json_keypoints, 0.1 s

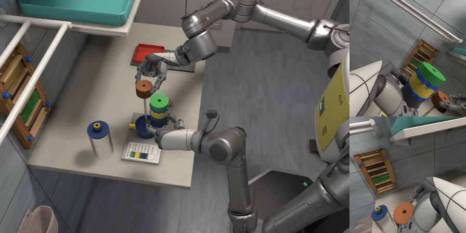R 732 40 260, 36 61 -71, 86 -52 -2, 32, tips 13 15 134, 16 78 135, 7 48 68, -11 47 60. L 649 166 252, 53 -76 -38, -81 -58 2, 33, tips 13 -16 134, 17 -81 135, 7 -49 68, -11 -47 60. Camera 500 747 1033, 11 -61 -79, -98 -21 3
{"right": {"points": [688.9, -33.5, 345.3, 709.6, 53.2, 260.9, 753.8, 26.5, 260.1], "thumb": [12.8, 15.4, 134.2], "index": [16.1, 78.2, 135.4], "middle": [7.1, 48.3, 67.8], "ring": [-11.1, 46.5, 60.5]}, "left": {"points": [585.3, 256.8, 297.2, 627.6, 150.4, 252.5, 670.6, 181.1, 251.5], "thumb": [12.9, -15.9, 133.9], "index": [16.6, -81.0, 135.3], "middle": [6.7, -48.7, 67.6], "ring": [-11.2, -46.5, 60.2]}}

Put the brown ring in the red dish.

{"right": {"points": [691.7, -51.9, 364.6, 718.9, 30.9, 280.1, 749.9, 12.1, 279.5], "thumb": [12.8, 35.5, 131.1], "index": [18.4, 56.8, 130.2], "middle": [7.1, 48.1, 67.6], "ring": [-11.1, 46.6, 60.5]}, "left": {"points": [583.7, 256.9, 297.4, 632.3, 155.0, 252.6, 663.0, 176.9, 251.8], "thumb": [11.9, -39.0, 129.9], "index": [18.4, -60.6, 130.9], "middle": [6.8, -47.9, 68.2], "ring": [-11.1, -45.7, 60.7]}}
